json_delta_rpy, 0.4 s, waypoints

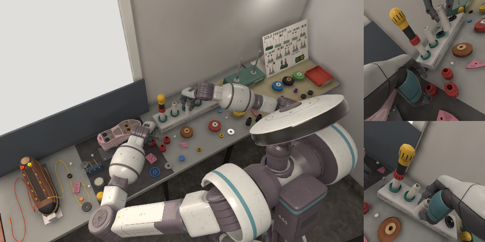R 720 -68 173, 0 0 -100, 100 4 0, 23, tips 21 34 153, 34 78 155, 8 77 154. L 687 201 79, 1 0 -100, -83 56 -1, 51, tips 22 -22 153, 34 -94 155, 9 -94 154. Base. Camera -110 476 1403, 50 -30 -81, -51 -86 1

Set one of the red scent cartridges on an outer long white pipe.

{"right": {"position": {"x": 66.1, "y": -30.3, "z": -14.8}, "rotation": {"roll": 0.0, "pitch": -0.5, "yaw": -2.0}, "grip": 0.07, "thumb": {"thumb_x": 2.9, "thumb_y": 22.6, "thumb_z": -6.8}, "index": {"index_x": -2.3, "index_y": -13.9, "index_z": -4.7}, "middle": {"middle_x": -0.3, "middle_y": -9.5, "middle_z": -4.0}}, "left": {"position": {"x": -0.3, "y": 0.0, "z": -0.2}, "thumb": {"thumb_x": 0.2, "thumb_y": 0.3, "thumb_z": 0.1}, "index": {"index_x": -0.2, "index_y": -0.3, "index_z": -0.1}}, "base": {"forward": 0.8, "left": 0.2, "turn_left": 0.0}}
